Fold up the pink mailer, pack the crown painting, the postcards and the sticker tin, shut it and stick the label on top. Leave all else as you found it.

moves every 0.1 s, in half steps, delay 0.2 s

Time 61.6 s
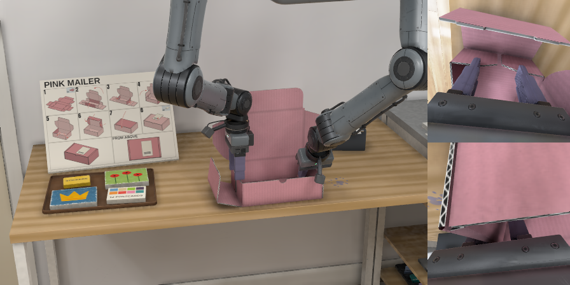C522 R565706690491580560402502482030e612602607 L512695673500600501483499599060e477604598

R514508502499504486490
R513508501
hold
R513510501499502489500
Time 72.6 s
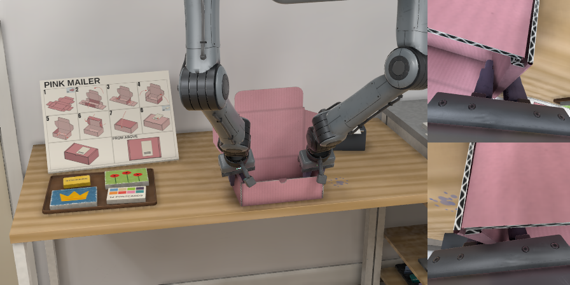C522 R568708690499582557402510484028e610602609 L512703681503580560402514485021e491602581

hold
L499498502
L503500500499500504500
L509502502494500510500
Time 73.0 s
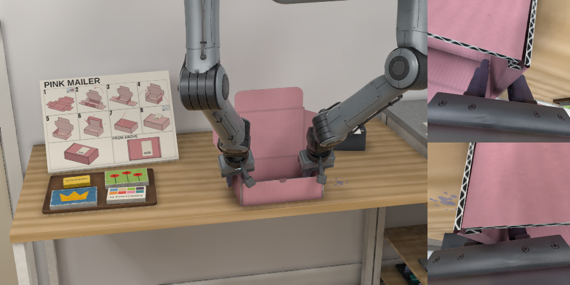C522 R568708690499582557402510484028e610602609 L512704681502580560402514485034e491602582

L510504504491500513500
L505508504494500510500
L500514500496500507500
L500514500495500506500
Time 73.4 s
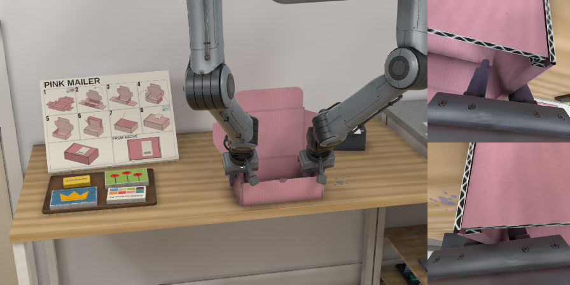C522 R568708690499582557402510484028e610602609 L513705682496583556401506485034e494602584

L500512500496500505500
L502506501
hold
hold
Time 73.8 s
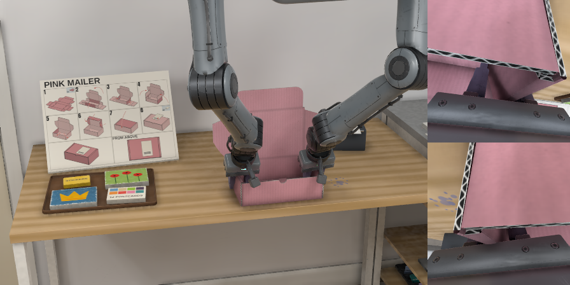C522 R568708690499582557402510484028e610602609 L513707682493584554401501485034e496603587

hold
L496500499500500500490
L491500498500500497490
L489500498500500497490
L487500497501500498480
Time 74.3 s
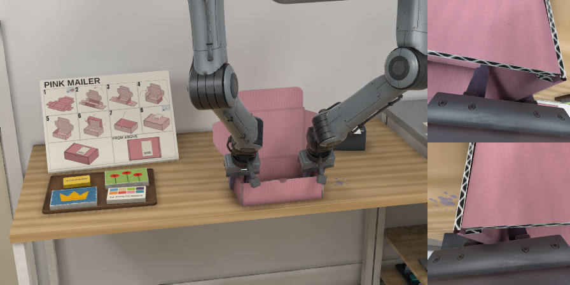C522 R568708690499582557402510484028e610602609 L513707682493584554401502485034e496603587

L489502498
hold
hold
hold
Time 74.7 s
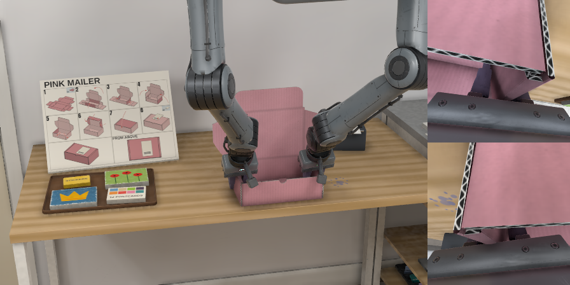C522 R568708690499582557402510484028e610602609 L512707682496584555401505485027e494603586

R497500503502500501500 L503502500500500500500
hold
L503502500499500502494
hold
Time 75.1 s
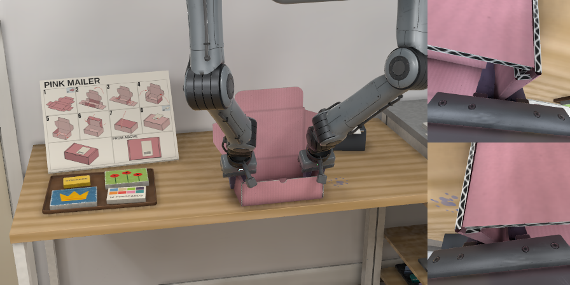C522 R568708690499583556402509484028e610602608 L512707682497583555401506485017e494603585

hold
R502504501503500500500 L500500500501500511500
R504506501506502500500 L497498500503502521500
R506508502507502498500 L494498500503502524500
